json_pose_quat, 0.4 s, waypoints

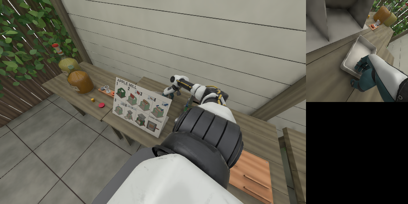R 310 -606 787, -12 -7 -99, 88 46 -14, 34, tips 15 22 124, 21 71 125, 4 71 125, -12 72 122, -27 74 109. Base. Head -50 51. Camera 44 -65 1495, 39 -48 -79, -77 -64 1
{"arm": {"position": [0.310, -0.606, 0.787], "rotation": [0.036, -0.515, -0.854, 0.060], "gripper": 0.034, "thumb": [0.015, 0.022, 0.124], "index": [0.021, 0.071, 0.125], "middle": [0.004, 0.071, 0.125], "ring": [-0.012, 0.072, 0.122], "little": [-0.027, 0.074, 0.109]}, "base": [0.000, 0.000, 0.000], "head": [-0.880, 0.895]}

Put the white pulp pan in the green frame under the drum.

{"arm": {"gripper": 0.024, "thumb": [0.015, 0.028, 0.124], "index": [0.021, 0.065, 0.125], "middle": [0.004, 0.065, 0.125], "ring": [-0.012, 0.065, 0.122], "little": [-0.027, 0.067, 0.109]}, "head": [-0.878, 0.894]}
